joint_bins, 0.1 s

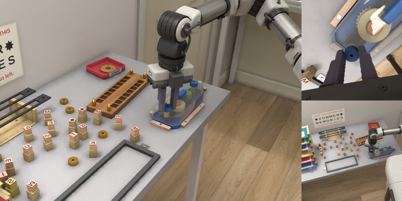R joints 32 109 -82 122 -70 87 115, 575 210 58, 0 0 -100, -42 -91 0, 23. Torso joints 486. Camera 60 888 602, 55 -65 -53, -74 -67 5

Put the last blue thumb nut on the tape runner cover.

128 128 128 128 128 127 168 41 128
